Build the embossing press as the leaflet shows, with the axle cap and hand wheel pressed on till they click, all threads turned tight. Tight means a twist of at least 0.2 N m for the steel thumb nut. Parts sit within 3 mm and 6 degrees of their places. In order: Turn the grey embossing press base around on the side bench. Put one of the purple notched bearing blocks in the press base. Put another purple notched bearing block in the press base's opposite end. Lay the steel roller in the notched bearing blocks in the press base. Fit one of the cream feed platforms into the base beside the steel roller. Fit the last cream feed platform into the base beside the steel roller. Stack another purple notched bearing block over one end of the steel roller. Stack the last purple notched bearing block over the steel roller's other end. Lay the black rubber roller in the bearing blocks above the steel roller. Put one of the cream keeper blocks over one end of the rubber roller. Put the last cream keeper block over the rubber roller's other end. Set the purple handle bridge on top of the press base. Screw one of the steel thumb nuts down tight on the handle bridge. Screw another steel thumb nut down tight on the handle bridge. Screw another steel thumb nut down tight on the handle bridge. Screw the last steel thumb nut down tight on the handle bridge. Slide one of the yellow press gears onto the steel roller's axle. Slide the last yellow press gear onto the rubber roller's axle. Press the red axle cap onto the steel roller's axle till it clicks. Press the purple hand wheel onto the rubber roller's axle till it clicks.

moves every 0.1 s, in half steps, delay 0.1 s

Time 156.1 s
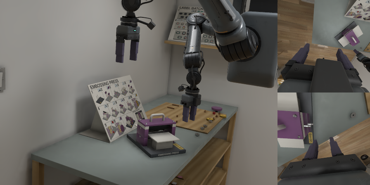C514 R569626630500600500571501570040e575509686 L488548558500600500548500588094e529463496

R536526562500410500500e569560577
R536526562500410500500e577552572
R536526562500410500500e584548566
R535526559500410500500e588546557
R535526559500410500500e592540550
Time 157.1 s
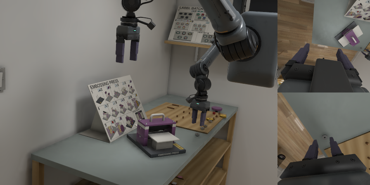C514 R588641662500600500426500568040e619532716 L488548558500600500548500588094e529463496

R502530505502490501500
hold
hold
hold
hold
R500518500
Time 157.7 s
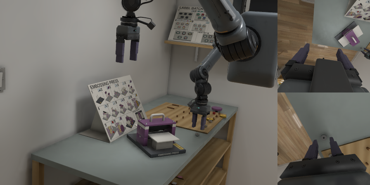C514 R589646663500600501422500562040e622536716 L488548558500600500548500588094e529463496

R501538503
R502542501498500499500
R500536500
R500530500
R500522500500500500460
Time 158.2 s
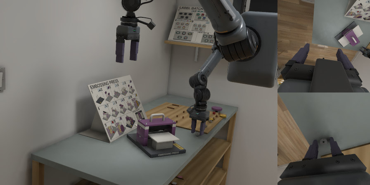C514 R589654664500600500422500562040e621540715 L488548558500600500548500588094e529463496

R500510500
hold
hold
hold
hold
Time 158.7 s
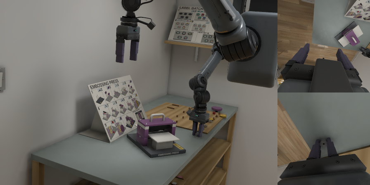C514 R589657663500600500422500562024e621542715 L488548558500600500548500588094e529463496

R500496500
R498480499500498500500
R491460496500492500500
R470450484500476500500
R449448468500460500500
R427444457500446500500
